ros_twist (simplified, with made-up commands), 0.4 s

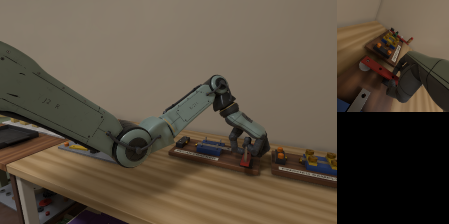R 669 -397 48, 1 0 -100, -1 -100 0, 9, tips 23 36 129, 24 74 130, 8 54 75, -14 52 68. Base. Camera -17 -432 362, 87 43 -24, 44 -90 0

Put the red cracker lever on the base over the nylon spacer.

twist: {linear: {x: 0.001, y: 0.002, z: -0.028}, angular: {x: 0.00, y: 0.00, z: 0.04}}
gripper: {position: 0.000}
thumb: {thumb_x: 0.000, thumb_y: 0.000, thumb_z: 0.000}
index: {index_x: 0.000, index_y: 0.000, index_z: 0.000}
middle: {middle_x: 0.000, middle_y: 0.000, middle_z: 0.000}
ring: {ring_x: 0.000, ring_y: 0.000, ring_z: 0.000}
cmd_vel: {linear: {x: 0.000, y: 0.000}, angular: {z: 0.000}}
